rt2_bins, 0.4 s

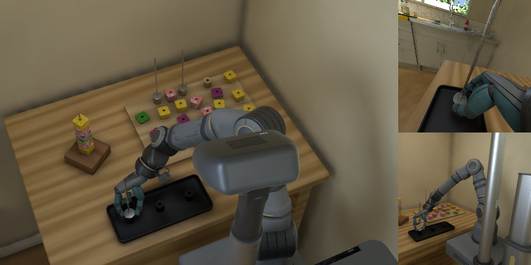R 328 257 45, -47 17 -87, 34 94 0, 15, tips 14 20 104, 13 58 105, 5 38 52. Base. Camera -440 434 1368, 56 -27 -79, -41 -91 2

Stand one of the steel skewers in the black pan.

0 128 129 125 128 128 128 254 128 128 128 128 128 128 128 128 128 128 128 128
